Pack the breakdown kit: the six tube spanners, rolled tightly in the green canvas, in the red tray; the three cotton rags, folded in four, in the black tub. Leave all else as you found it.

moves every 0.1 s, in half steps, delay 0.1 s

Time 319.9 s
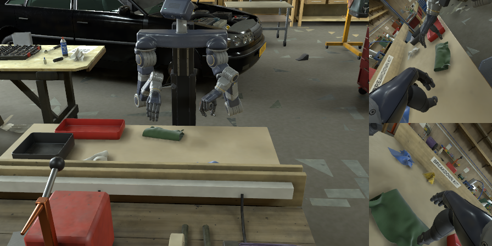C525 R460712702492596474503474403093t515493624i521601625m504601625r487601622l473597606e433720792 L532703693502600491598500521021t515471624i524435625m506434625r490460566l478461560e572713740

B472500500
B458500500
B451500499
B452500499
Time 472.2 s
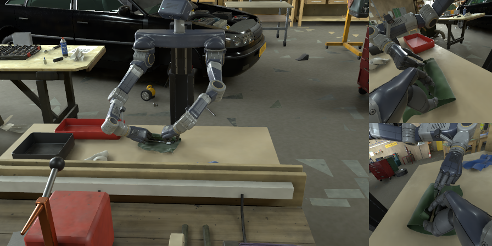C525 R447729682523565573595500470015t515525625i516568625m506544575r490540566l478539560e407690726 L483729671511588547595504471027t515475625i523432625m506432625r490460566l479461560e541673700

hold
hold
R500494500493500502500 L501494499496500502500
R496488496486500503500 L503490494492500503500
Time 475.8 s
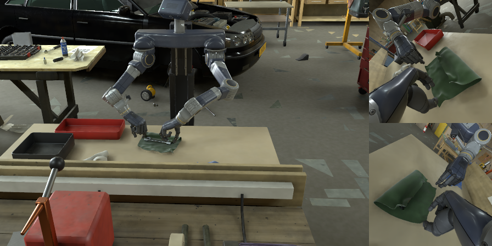C525 R440721667501600500595499470015t515525625i516568625m506544575r490540566l478540560e395695741 L481721655495600502595505470027t515475625i523432625m506432625r490460566l479461560e558671701

hold
hold
hold
hold
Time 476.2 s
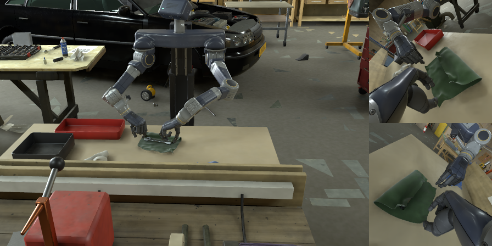C525 R440721667501600500595499470015t515525625i516568625m506544575r490540566l478540560e395695741 L481721655495600502595505470027t515475625i523432625m506432625r490460566l479461560e558671701

hold
hold
hold
R501506499 L500506500
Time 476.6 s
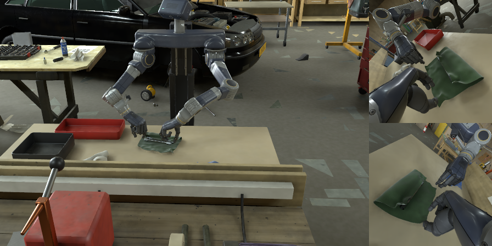C525 R440721667501600500595499470015t515525625i516568625m506544575r490540566l478540560e395695741 L481721655495600502595505470027t515475625i523432625m506432625r490460566l479461560e558671701

R500514497 L499514499
R501522496 L497522497
R501526493500500503500 L496526496
R501528493 L496528496
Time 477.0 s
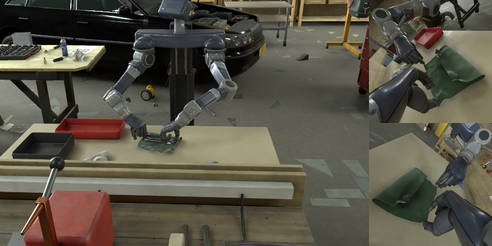C525 R440726666500600500596500470015t515525625i516568625m506544575r490540566l478540560e396696741 L480726654495600502595506470027t515475625i523432625m506432625r490460566l479461560e555673701

R500528494 L496526496500500500500
R500526497 L498524496e483498498
R501522499e501500499 L500524500
R501516501 L501518501
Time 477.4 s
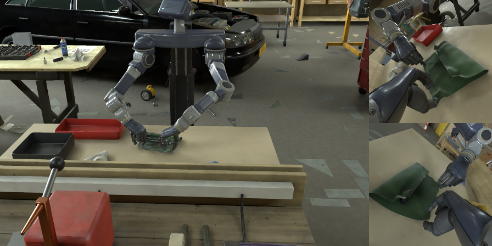C525 R440732664500600500596500470015t515525625i516568625m506544575r490540566l478540560e397697741 L479732652495600502595505470027t515475625i523432625m506432625r490460566l479461560e552673701

R500510503 L502510504
R501506501
L501500501
R501498501
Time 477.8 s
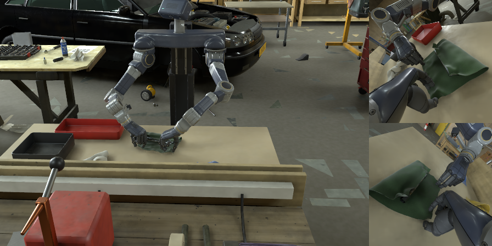C525 R440734664499600500595501470015t515525625i516568625m506544575r490540566l478540560e397697742 L479733652495600502595505470027t515475625i523432625m506432625r490460566l479461560e552674701

hold
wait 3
R501502501 L502502504
R501504501 L502504504
R502504504 L501504501
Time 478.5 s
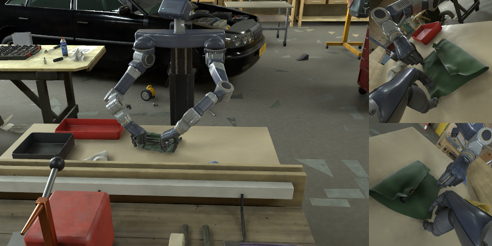C525 R440734664500600500595501470015t515525625i516568625m506544575r490540566l478540560e398697742 L479734653495600502595505470027t515475625i523432625m506432625r490460566l479461560e551675701

R502504504 L501502501
R501504501 L502504504
R501506501
Ri499501500 L501502501
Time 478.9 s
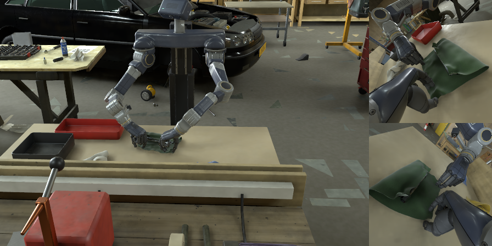C525 R440734664500600500595500470015t515525625i515567625m506544575r490540566l478540560e398698742 L479734653495600502595505470027t515475624i523432625m506432625r490460566l479461560e551675701

R499504501
hold
Rt501501500 Lt499500500
Ri500501501
hold
R501504501t500506500i500496501 L499502504t500495500i500505500m500505500
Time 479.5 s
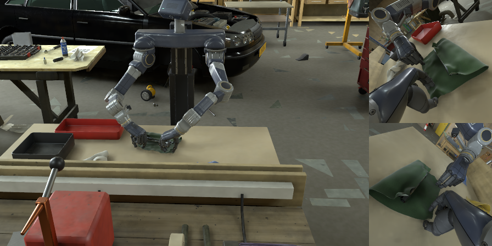C525 R440734664500600500596500470014t515526625i515567625m506544575r490540566l478540560e398698742 L479734652495600502595505470027t515474624i523432625m506432625r490460566l479461560e551674701

R504504501i500495500 L496502504
R506506500t500506500i501494500 L494502503t500495500i500505500m500505500
R506506500t500505500i501493500 L493502505t500495500i500505500m500505500
R506506500t500505500 L493502505i500505500m500505500
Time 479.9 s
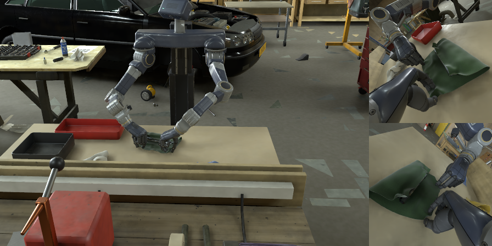C525 R441734664500600500596500470005t515533625i516561626m506544575r490540566l478540560e398698742 L478734653495600502595505471016t515469625i524438626m506438625r490460566l479461560e550675701

R507506501t500505500i501494500 L493504505t500495500i500506500m500505500
R506506500t500506500i501493500 L493504505t500495500i500506500m500505500
R507506501t500507499i501493499 L492504506t500494500i500506500m500505500
R507506501t500504498i501492498 L493504505t500494500i500506500m500506500
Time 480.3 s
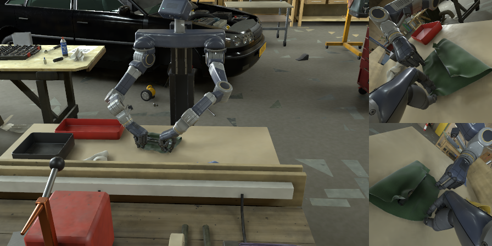C525 R443734664500600500595500470000t515537625i516554626m506544575r490540566l478540560e399698741 L477734653495600502595505470004t515465625i524445626m506445626r490460566l479461560e550675701

R507506501t500500499i501493498 L495504506t500494499i500506499m500506499
Ri501495499 L495504506t500493499i500507498m500506499
Lt500493499i500504498m500504499
R501504501t500506499i500496499 Lt501485496i498507498m499505497r500500499l500500499
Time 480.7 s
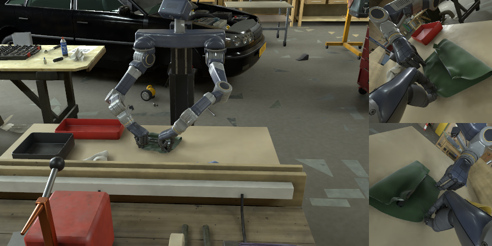C525 R443734663500600500595500470000t515535625i517551625m506544575r490540566l478540560e399698741 L476734653495600502595505470000t515464626i525450625m507449626r490460566l479461560e549675701

Rt501517494i502485494m500500497r500500498l501500498 Lt502474490i496511496m499511494r500500497l501500497
Rt503527489i505476488r500500497 Lt504467484i494515493m498514491
Rt504531486i506472485m500500497r500500497l501500497 Li494515493m498515492r500500497l501499497
Rm500500497r500500497 Lt503467485r500500497l501500498
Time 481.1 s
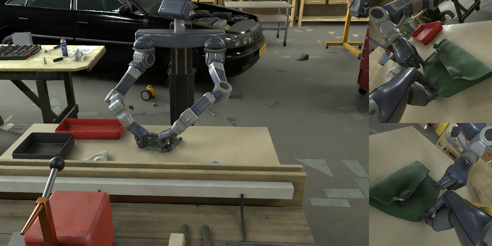C525 R443734663499600500595501470000t515536625i517550625m506544572r490540563l479540557e399698740 L476734653495600502595505470000t516462625i527452625m508449625r490460563l479461557e549675701

Rm500500497r500500497l500500498 Lr500500497l500500498
Rm500500497r500500497l500500498 Lr500500497l500500498
Rm500500497r500500497l500500498 Lr500500497l500500498
Rm500500497l500501498 Ll500499498
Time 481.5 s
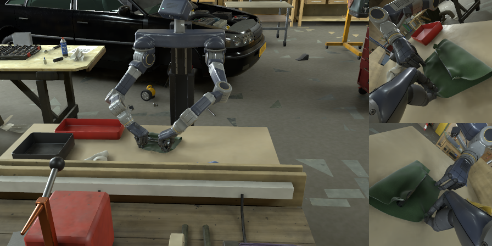C525 R443735663499600500595501470000t515537625i517550625m506544568r490540560l479540555e399698740 L476734654495600502595506470000t515462625i527452625m507450625r490460559l479460554e549675701

R503500503497498500500m500500497r500501497l500501498 L503500503497500500500r500499498l500499498
R503492506494500500500m500500497l500501498 L503494506494500500500
R505482510490500502500l500501498 L505486510490500502500r500499499l500499499
R505472513485500505500m500501498r499501499 L506476514485500505500r500499499l500499499
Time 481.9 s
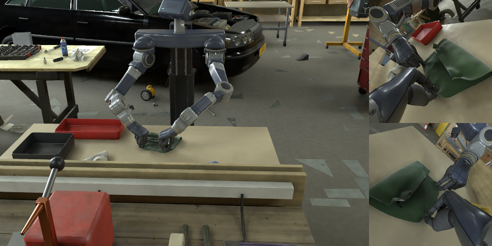C525 R444733664499600496596500471000t515537625i517550625m506544564r490541557l478541552e399699742 L476733654494600497595505470000t515461625i527452625m506450625r490459557l478459552e553675702

R506468517482500505500l500501499 L506470517483498506500
R506470520482500505500r500502499 L506470520483498506500r499499499
R506472520482500505500 L506472520482500505500r499499499
R506474520480500506500 L508474521480500506500r499499499e546500512
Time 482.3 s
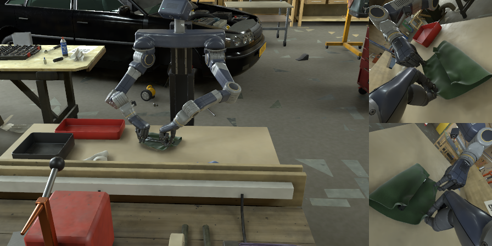C525 R445726667495598482596499471000t515537625i517550625m506545563r490543556l478542551e398702748 L477727657490598484595505470000t515461625i527452625m506450625r490458556l478458551e564677704

R508476521482500508500 L508476524480498506500r500499499
R509480525482500508500 L508478527480498506500
R508482529480500506500 L510480528480500506500
R510484531480500506500e506518541 L511482529480500506500
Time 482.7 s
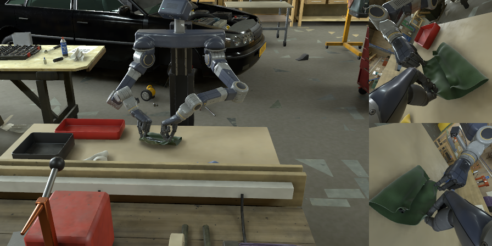C525 R446722671490594468596500470000t515537625i517550625m506545563r490543556l478542551e399706756 L478722661486594469595505470000t515461625i527452625m506450625r490457556l478458551e574678708

R510486531482500505500e509518541 L510486531483500506500
R511490532482500505500e516524542 L508490532483500506500
R510494534483500506500 L510494534482498505500
R510494534483500506500 L511494535482498505500
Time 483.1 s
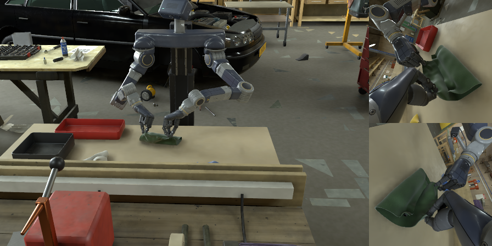C525 R448719678486588455596500470000t514537624i517550625m506545563r490543556l478542551e402711766 L480719668482588456595505471000t515461625i527452625m506450625r490457556l478458551e582680714

R510498534485500505500 L511498535485500505500
R510504534487498505500 L510502534487500505500
R510508534489498503500 L510506531489500503500e522512526
R510508531489500503500 L508506529489500503500e521510525
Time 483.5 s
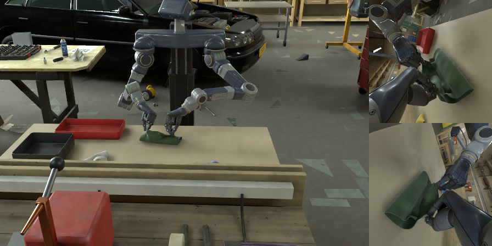C525 R450720684484582446596500471000t514537624i517550625m506545563r490543556l478542551e412717777 L482719674479582447595505470000t515461625i527452625m506450625r490457556l478458551e588684721

R509504525492500503500 L508506527490500502500
R505502518494500503500 L506504520493500502500
R503502511 L502500510
Re512504505
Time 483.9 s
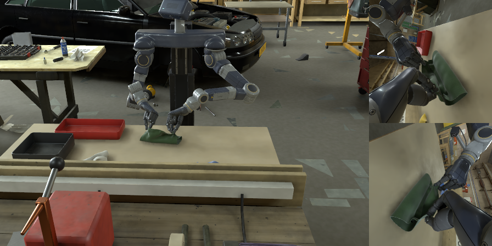C525 R451720688482579441596500471000t514538624i517550625m506545563r490543556l478542551e421720784 L483720678478579443595505470000t515461625i527452625m506450625r490457556l478458551e590686725

R500502503500500500500 L500500503
hold
hold
R500498503
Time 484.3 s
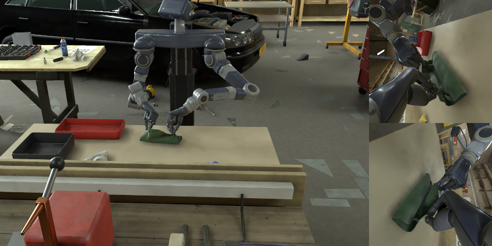C525 R451720688482579441596500471000t514538624i517550625m506545563r490543556l478542551e422720784 L483720678478579443595505470000t515461625i527452625m506450625r490457556l478458551e590686725

hold
hold
hold
R500500500 L500498500
R500500497 L500498494 B497500500
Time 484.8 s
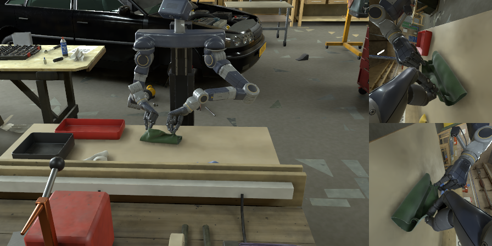C525 R451720688482579441596500471000t514538624i517550625m506545563r490543556l478542551e422720784 L483720678478579443595505470000t515461625i527452625m506450625r490457556l478458551e590686725

R500500492 L500500489 B494500500
R498498487 L500498489 B492500500
R498498485 L499498486 B490500500
R499500477 L499498477 B487500500
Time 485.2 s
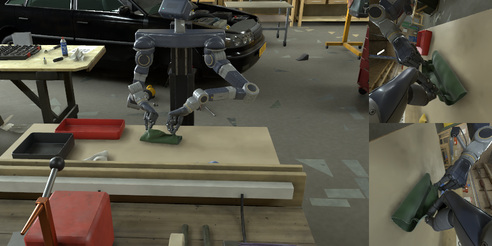C525 R451720687482579442596500471000t514538624i517550625m506545563r490543556l478542551e419720784 L483720678478579443595505470000t515461625i527452625m506450625r490457556l478458551e590685726

R499500475 L499498475 B486500500
R499498475 L499498475 B486500500
R499498475 L499498475 B486500500
R499498475 L498498476 B486500500
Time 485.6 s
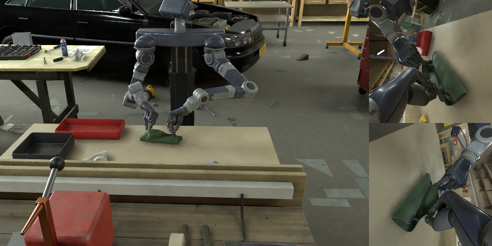C525 R451720688482579442596500471000t514538624i517550625m506545563r490543556l478542551e413717784 L483720678478579443595505470000t515461625i527452625m506450625r490457556l478458551e588684730

R499498477 L499500477 B487500500
R498498482 L499500480 B489500500
R499500486 L499498486 B491500500
R501500490 L500498492 B494500500
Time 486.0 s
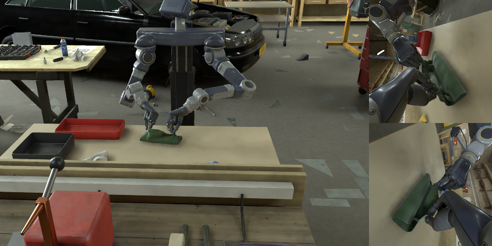C525 R451720688482579442596500471000t514538624i517550625m506545563r490543556l478542551e410715784 L483720678478579443595505470000t515461625i527452625m506450625r490457556l478458551e587684733

R498500496 L501500496
hold
hold
R501498501
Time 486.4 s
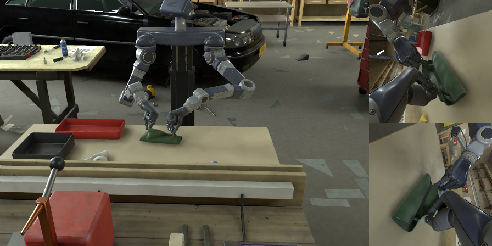C525 R451720688482579442596500471000t514538624i517550625m506545563r490543556l478542551e409715785 L483720678478579443595505470000t515461625i527452625m506450625r490457556l478458551e586684734

hold
hold
L500498503
hold
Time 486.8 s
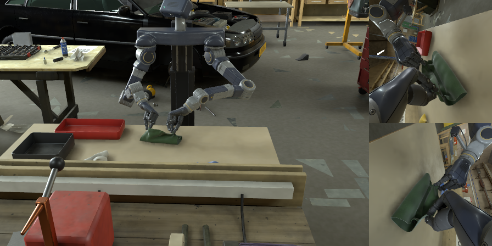C525 R451720688482579442596500471000t514538624i517550625m506545563r490543556l478542551e409715784 L483720678478579443595505470000t515461625i527452625m506450625r490457556l478458551e587684734

hold
R500498503 L500498503
R502494504 L502496504
R502492507 L502492507
R502492507 L502492507
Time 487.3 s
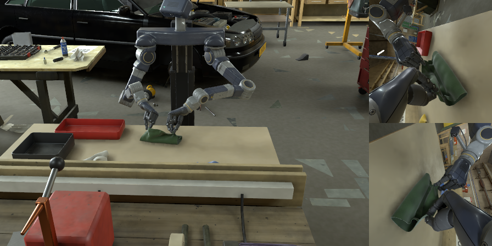C525 R451720688482579442596500471000t514538624i517550625m506545563r490543556l478542551e409715784 L483720678478579443595505470000t515461625i527452625m506450625r490457556l478458551e587683734

R502494507 L503492506
R500494506 L502492504
R502492507 L500490506
R502492507 L502490507
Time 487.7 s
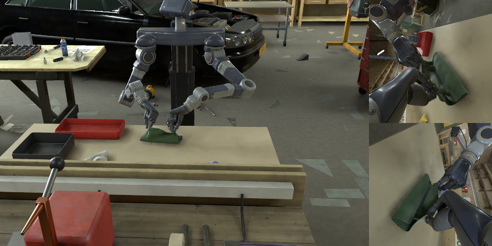C525 R451718689482579442596500471000t514538624i517550625m506545563r490543556l478542551e409715784 L484719679478579443595505470000t515461625i527452625m506450625r490457556l478458551e587683734

R502492507 L502492507
R502492507 L502492507
R502492507 L502492507
R502492507 L502492507
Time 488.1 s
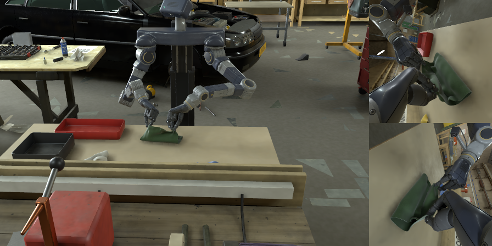C525 R452717690482579442596500471000t514538624i517550625m506545563r490543556l478542551e409715784 L484717680478579443595505470000t515461625i527452625m506450625r490457556l478458551e588682734

R500492506 L500492506
R500492506 L502492504
R503494506 L502492507
R503494506 L502492507
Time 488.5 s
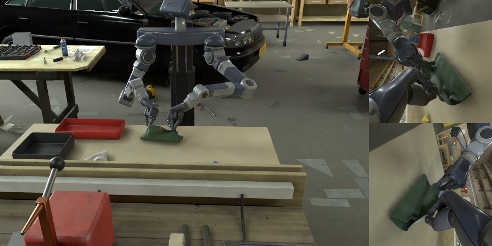C525 R452715691482579441596500471000t514538624i517550625m506545563r490543556l478542551e409715784 L484716681478579443595505470000t515461625i527452625m506450625r490457556l478458551e588682734

R503494506
R502496504 L500496503
R500498503 L500496503
hold
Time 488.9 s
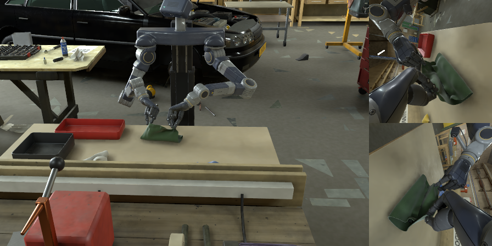C525 R452715691482579442596500471000t514538624i517550625m506545563r490543556l478542551e409714784 L484715681478579443595505470000t515461625i527452625m506450625r490457556l478458551e589682734

R500498503
hold
hold
R500498503
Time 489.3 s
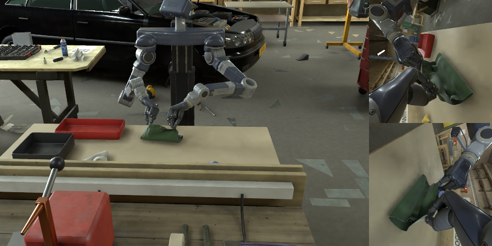C525 R452715692482579442596500471000t514538624i517550625m506545563r490543556l478542551e408714784 L484715682478579443595505470000t515461625i527452625m506450625r490457556l478458551e589682734

R502496504 L502498504497498500500
R502494504
R503494506497502500500 L502498504500500500500
R502494507 L500496503
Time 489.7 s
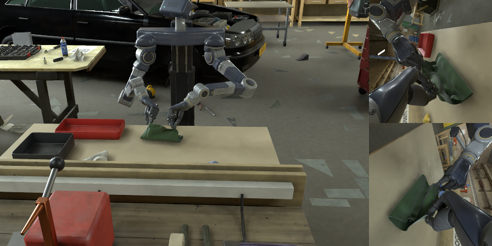C525 R452714692482579441596500471000t514538624i517550625m506545563r490543556l478542551e409715784 L484714682478578442595505471000t515461625i527452625m506450625r490457556l478458551e589682734

R502492507 L500496503
R500492506
R502494504 L502498504
R503494506 L502496504
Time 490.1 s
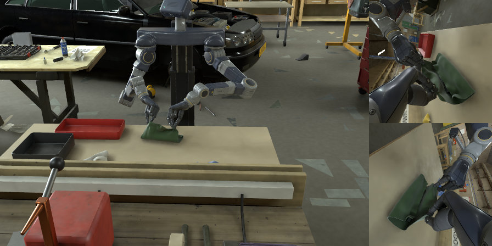C525 R452713693481578441595500470000t514538624i517550625m506545563r490543556l478542551e409715784 L484714682478579442595505470000t515461625i527452625m506450625r490457556l478458551e589682734

R502494507 L502496504
R502494507 L502496504
R500494506
R502494504 L500496503
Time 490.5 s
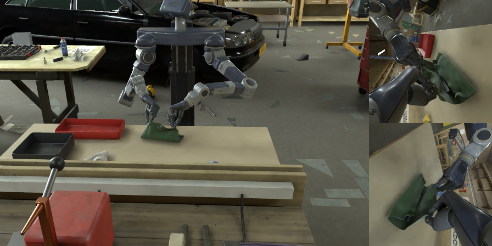C525 R453712694481579441595500470000t514538624i517550625m506545563r490543556l478542551e409715784 L485714682478579442595505470000t515461625i527452625m506450625r490457556l478458551e589682734

R502494504
R502494504
L502498504
hold
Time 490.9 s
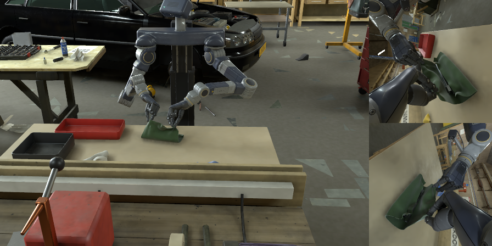C525 R453711694481579441595500470000t514538624i517550625m506545563r490543556l478542551e408714784 L484713682478579442595505470000t515461625i527452625m506450625r490457556l478458551e589682734

R500498503
hold
hold
hold
R497500494503500500500 L497500494
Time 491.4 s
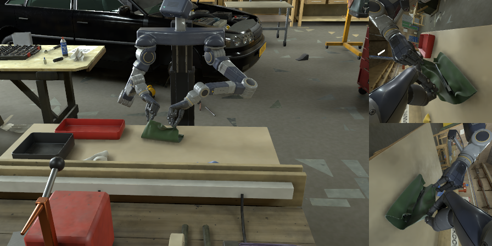C525 R453711694481579441595500470000t514538624i517550625m506545563r490543556l478542551e408714784 L485713683478579442595505470000t515461625i527452625m506450625r490457556l478458551e589682734

R494502483507500498500 L494500483
R490504472510500495500 L491500475
R490506466513500495500 L489502471503500500500
R489506465513500495500 L490502469
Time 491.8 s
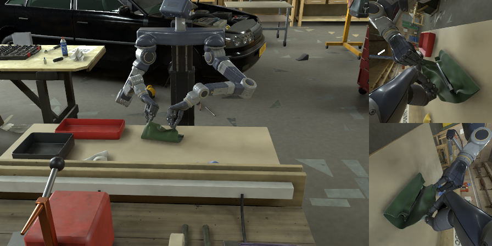C525 R452712690483582446595500470000t514537624i517550625m506545563r490543556l478542551e404710776 L483714678478579443595505471000t515461625i527452625m506450625r490457556l478458551e586681732

R490506466513500495500 L492502468501500499500e479488478
R489508468513500495500 L492504471504500498500
R489512468514500497500 L492508471507500498500
R489514468515500495500 L492512471507500498500
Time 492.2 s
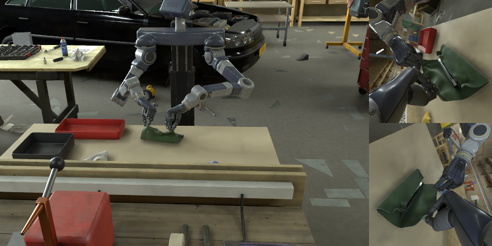C525 R449714682486588455595500470000t514537624i517549625m506545563r490543556l478542551e400705768 L481715671479581446595505471000t515461625i527452625m506450625r490457556l478458551e581679727

R492514468515500495500 L490514472507500498500
R492514468514500494500 L490514472507500498500
R490516469514500494500 L492514473506500497500
R489518471515500495500 L492516473506500497500
